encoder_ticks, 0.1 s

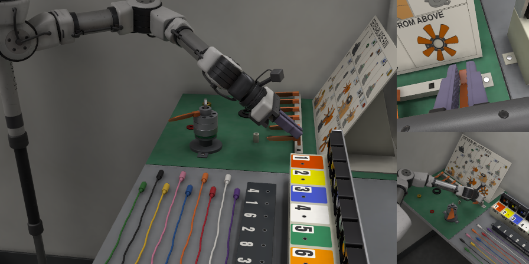R joints -43 93 102 94 -43 -52 107, 950 -30 902, 78 0 -63, -1 -100 0, 11. Torso joints 626. Base. Camera 909 -1207 1437, -15 90 -42, 99 16 -1
1558,3111,3214,3121,1562,1460,3260,11,626,0,0,2048

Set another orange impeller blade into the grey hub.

1529,3167,3186,3161,1491,1454,3287,0,628,0,0,2048
